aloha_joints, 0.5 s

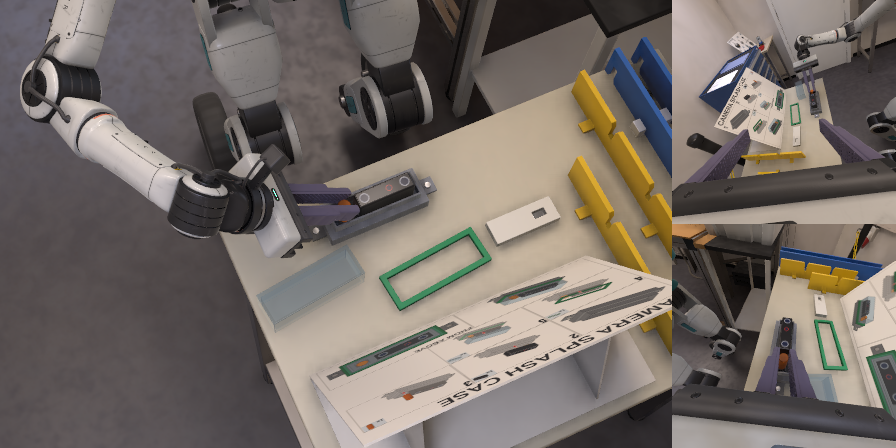R joints 43 37 -33 92 -86 87 -59, 476 -108 63, -6 73 -68, 100 9 1, 16. L joints 79 85 -53 104 -47 71 -62, 455 282 317, 39 -75 -54, -92 -25 -32, 128. Torso joints 276. Base. Camera 985 -316 1359, -35 14 -93, 33 94 1
[1.382, 1.480, -0.924, 1.811, -0.826, 1.241, -1.087, 1.00, 0.744, 0.648, -0.571, 1.602, -1.495, 1.526, -1.036, 0.13, 0.276, 0.000, 0.000, 0.000]

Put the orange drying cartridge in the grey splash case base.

[1.382, 1.480, -0.924, 1.810, -0.826, 1.241, -1.087, 1.00, 0.739, 0.645, -0.579, 1.592, -1.500, 1.525, -1.041, 0.27, 0.276, 0.000, 0.000, 0.000]
